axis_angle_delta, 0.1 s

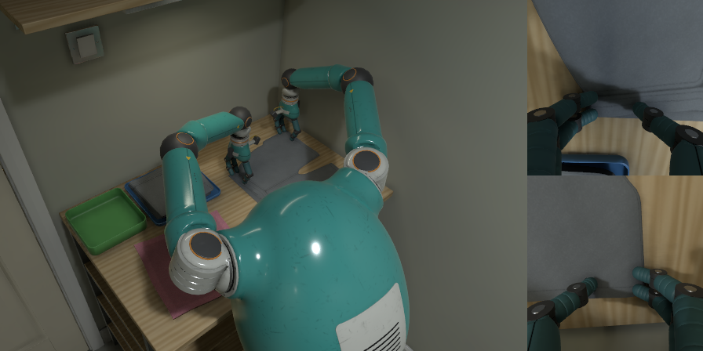R 600 -431 818, 0 -1 -100, 100 4 0, 41, tips 0 -30 145, 12 28 146, -12 28 146. L 505 -149 819, 0 0 -100, -100 -4 0, 41, tips 0 30 145, 12 -28 146, -12 -28 146. Base. Camera -400 468 1820, 58 -46 -67, -59 -80 4

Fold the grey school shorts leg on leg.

right position: 0.0 0.0 -0.4; rotation: 0.08 0.99 0.10 0.3; gripper: 4.4; thumb: 0.0 -0.1 0.1; index: 0.0 0.1 0.0; middle: 0.0 0.1 0.0
left position: 0.0 0.0 -0.3; rotation: 0.43 0.89 -0.17 0.2; gripper: 4.4; thumb: 0.0 0.1 0.1; index: 0.0 -0.2 0.0; middle: 0.0 -0.2 0.0
base: 0.0 0.0 0.0
